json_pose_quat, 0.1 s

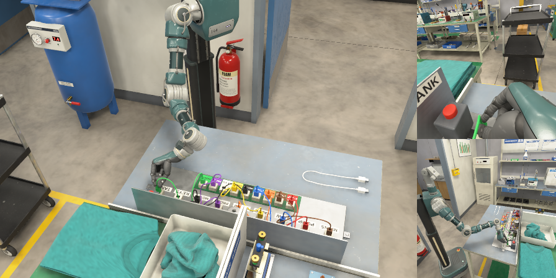R 537 -562 869, 41 -53 -74, -78 -62 1, 0, tips 16 37 124, 16 56 125, 7 44 67, -10 42 59, -22 40 54. Base. Camera 1504 -864 2003, -64 35 -68, 53 85 -5
{"arm": {"position": [0.537, -0.562, 0.869], "rotation": [0.163, 0.841, -0.402, 0.324], "gripper": 0.000, "thumb": [0.016, 0.037, 0.124], "index": [0.016, 0.056, 0.125], "middle": [0.007, 0.044, 0.067], "ring": [-0.010, 0.042, 0.059], "little": [-0.022, 0.040, 0.054]}, "base": [0.000, 0.000, 0.000]}

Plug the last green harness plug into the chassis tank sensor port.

{"arm": {"position": [0.537, -0.562, 0.870], "gripper": 0.016, "thumb": [0.015, 0.026, 0.124], "index": [0.015, 0.069, 0.125], "middle": [0.006, 0.044, 0.073], "ring": [-0.010, 0.040, 0.065], "little": [-0.021, 0.039, 0.059]}}
